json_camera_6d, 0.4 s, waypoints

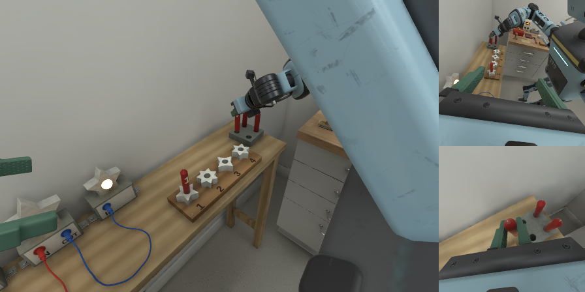R 66 -127 828, -36 17 92, 85 -34 39, 20. L -218 51 255, 66 -9 74, 70 43 -57, 110. Base. Camera 566, -1 -78 -62
{"right": {"position": [0.066, -0.127, 0.828], "rotation": [-0.378, -0.925, 0.024, 0.854, -0.339, 0.394], "gripper": 0.020}, "left": {"position": [-0.218, 0.051, 0.255], "rotation": [0.267, -0.898, -0.349, 0.700, 0.430, -0.571], "gripper": 0.110}, "base": [0.000, 0.000, 0.000]}

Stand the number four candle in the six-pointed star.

{"right": {"position": [0.065, -0.118, 0.815], "rotation": [-0.534, -0.842, -0.082, 0.662, -0.476, 0.580], "gripper": 0.013}, "left": {"position": [-0.218, 0.052, 0.254], "rotation": [0.267, -0.898, -0.349, 0.700, 0.430, -0.571], "gripper": 0.110}, "base": [0.000, 0.000, 0.000]}
